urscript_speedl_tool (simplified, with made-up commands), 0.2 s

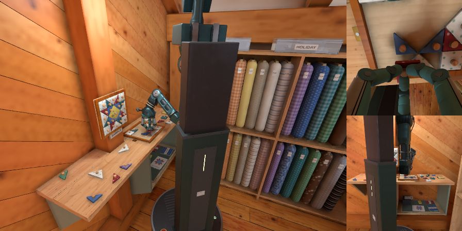R -160 567 1008, 0 100 0, 85 0 53, 9, tips 0 -13 151, 11 6 151, -11 6 151. Base. Camera 635, 0 42 91, 100 -1 0

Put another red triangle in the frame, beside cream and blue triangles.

speedl(in_tool([-0.008, -0.008, 0.078, 0.00, 0.00, -0.09]), a=5)
rq_move(255)
set_thumb([0.000, 0.000, 0.000])
set_index([0.000, 0.000, 0.005])
set_middle([0.000, 0.000, 0.000])
set_base([0.000, 0.000, 0.00])
